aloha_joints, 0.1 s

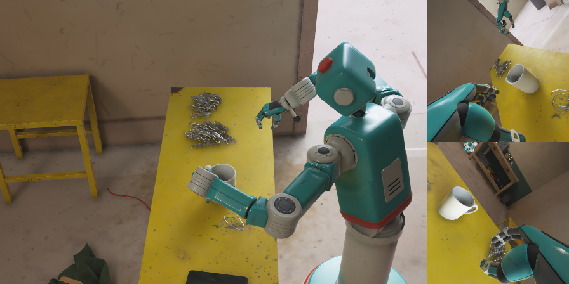R joints 116 23 -86 120 -121 66 -119, 371 69 688, 13 12 -98, 71 68 18, 24, tips 10 14 82, 15 48 82, 5 48 83, -6 26 43, -14 26 39. L joints 105 111 -77 94 132 -73 -58, 299 370 689, 14 -12 -98, -76 63 -18, 60, tips 10 4 82, 14 -66 83, 3 -66 82, -8 -66 80, -18 -65 69. Torso joints 23. Camera -598 1127 1857, 57 -50 -65, -67 -74 -2
[1.831, 1.930, -1.338, 1.648, 2.298, -1.268, -1.019, 0.95, 0.010, 0.004, 0.082, 0.014, -0.066, 0.083, 0.003, -0.066, 0.082, -0.008, -0.066, 0.080, -0.018, -0.065, 0.069, 2.027, 0.409, -1.495, 2.095, -2.109, 1.152, -2.077, 0.38, 0.010, 0.014, 0.082, 0.015, 0.048, 0.082, 0.005, 0.048, 0.083, -0.006, 0.026, 0.043, -0.014, 0.026, 0.039, 0.023]

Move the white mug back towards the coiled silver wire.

[1.831, 1.929, -1.338, 1.648, 2.298, -1.269, -1.020, 0.96, 0.010, 0.005, 0.082, 0.014, -0.066, 0.083, 0.003, -0.066, 0.082, -0.008, -0.066, 0.080, -0.018, -0.066, 0.069, 2.036, 0.618, -1.480, 2.276, -2.127, 1.233, -1.979, 0.38, 0.010, 0.014, 0.082, 0.015, 0.048, 0.082, 0.005, 0.048, 0.083, -0.006, 0.026, 0.043, -0.014, 0.026, 0.039, 0.023]
